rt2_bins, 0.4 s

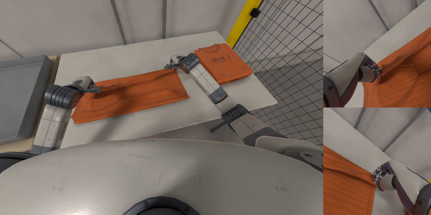R 667 -77 876, 25 6 -97, 94 24 26, 0, tips 17 48 121, 28 55 125, 4 53 124, -12 50 122, -28 52 109. L 460 357 918, 25 6 -97, -94 -24 -25, 0, tips 14 -42 125, 22 -51 126, 2 -50 125, -13 -47 122, -27 -49 109. Base. Head 0 63. Camera 113 0 1393, 45 0 -89, 0 -100 0

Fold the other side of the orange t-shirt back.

0 123 127 121 128 124 128 255 128 128 128 128 128 128 128 128 128 128 128 128 128 128 128 116 125 106 129 124 128 255 128 128 128 128 128 128 128 128 128 128 128 128 128 128 128 128 128 128 128 128
